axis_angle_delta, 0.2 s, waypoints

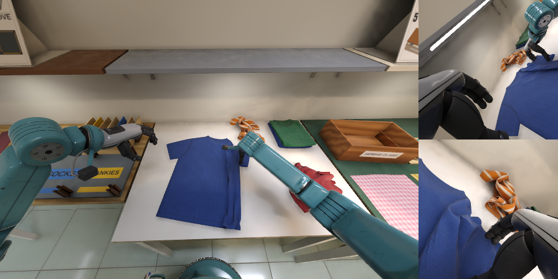R 575 -171 795, 0 0 -100, 93 -38 0, 71, tips 15 4 124, 21 90 126, 4 89 125. L 453 200 995, 21 -15 -96, -78 57 -26, 52, tips 15 -13 125, 21 -81 125, 4 -80 125. Base. Head -1 46. Camera 157 -1 1341, 70 -1 -72, -2 -100 0

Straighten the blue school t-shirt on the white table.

right position: 0.1 -0.1 -0.2; rotation: 0.34 0.93 0.14 0.3; gripper: 7.0; thumb: 0.0 0.2 0.0; index: 0.0 0.0 0.0; middle: 0.0 -0.1 0.1
left position: 0.0 0.0 0.0; gripper: 5.2; thumb: 0.0 0.0 0.0; index: 0.0 -0.1 0.0; middle: 0.0 0.0 0.0
base: 0.0 0.0 0.0
